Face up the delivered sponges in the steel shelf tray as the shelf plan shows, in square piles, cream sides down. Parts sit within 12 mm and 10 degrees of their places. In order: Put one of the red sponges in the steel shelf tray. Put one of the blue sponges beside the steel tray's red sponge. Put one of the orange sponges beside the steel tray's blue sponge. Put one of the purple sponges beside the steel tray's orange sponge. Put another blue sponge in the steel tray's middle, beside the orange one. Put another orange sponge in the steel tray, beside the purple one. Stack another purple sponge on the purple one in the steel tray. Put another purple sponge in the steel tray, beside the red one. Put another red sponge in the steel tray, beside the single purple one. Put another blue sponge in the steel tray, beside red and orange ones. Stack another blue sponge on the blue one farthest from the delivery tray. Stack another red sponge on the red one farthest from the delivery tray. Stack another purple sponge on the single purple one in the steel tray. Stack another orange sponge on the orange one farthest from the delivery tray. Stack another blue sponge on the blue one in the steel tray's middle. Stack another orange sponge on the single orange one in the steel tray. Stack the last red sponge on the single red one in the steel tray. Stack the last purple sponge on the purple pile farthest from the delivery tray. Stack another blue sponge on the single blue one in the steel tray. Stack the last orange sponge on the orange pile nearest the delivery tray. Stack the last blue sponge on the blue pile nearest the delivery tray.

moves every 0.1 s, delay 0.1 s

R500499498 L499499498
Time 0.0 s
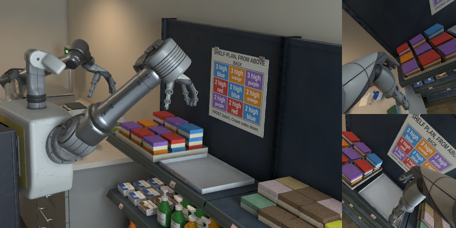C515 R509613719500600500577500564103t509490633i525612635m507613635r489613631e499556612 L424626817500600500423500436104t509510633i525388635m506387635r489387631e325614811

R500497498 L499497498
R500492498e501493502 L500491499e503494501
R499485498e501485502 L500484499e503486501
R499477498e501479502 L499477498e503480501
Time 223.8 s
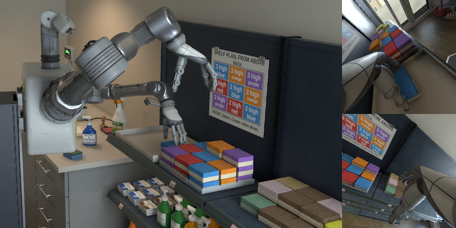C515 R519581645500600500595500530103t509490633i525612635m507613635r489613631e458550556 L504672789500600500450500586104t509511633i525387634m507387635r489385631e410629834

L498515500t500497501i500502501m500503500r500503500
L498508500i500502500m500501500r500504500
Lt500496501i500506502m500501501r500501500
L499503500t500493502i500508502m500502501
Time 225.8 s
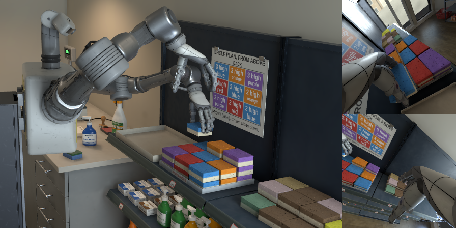C515 R519581644500600500595500530103t509490633i525612635m507613635r489613631e458550556 L533648767499600500452500587095t510504635i525393635m507392636r489392631e443620821

L508515494t498496500
L501513499t498497500i500505501
L498507501t498497500
Lt498498500i500503500
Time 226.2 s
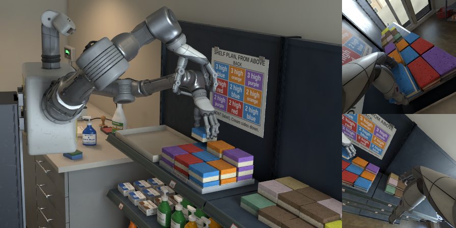C515 R519581644500600500595500530103t509490633i525612635m507613635r489613631e458550556 L537653764500600500451500587092t510503635i525395636m507394636r489393631e447622817

Lt498499500i500502500
Lt498500500i500501500
L499500500t498501500m500499500
L500504501499500500500t499500500
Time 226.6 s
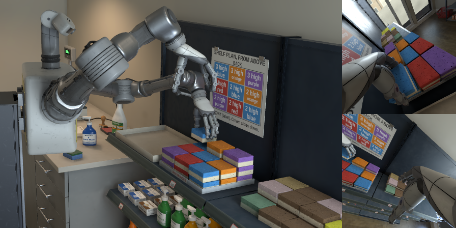C515 R519581644500600500595500530103t509490633i525612635m507613635r489613631e458550556 L537653764500600500452500587093t510504634i525395635m507394636r489393631e447623817

L500509501499499500500t499500500e500502499
L499512501499499500500t499498500
L498512501t499498500m500501500
L498509501t500499500i500501500m500501500
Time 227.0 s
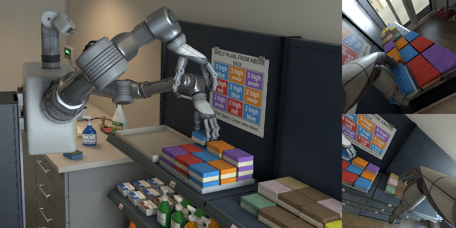C515 R519581644500600500595500530103t509490633i525612635m507613635r489613631e458550556 L537657764500600499451501587094t510504634i525396636m507393636r489393631e447624817

L498505500t500501500i500499500m500499500
L499502500t500502500r500499500
Li500498500m500498500r500498500
L498499501t500501500m500498500
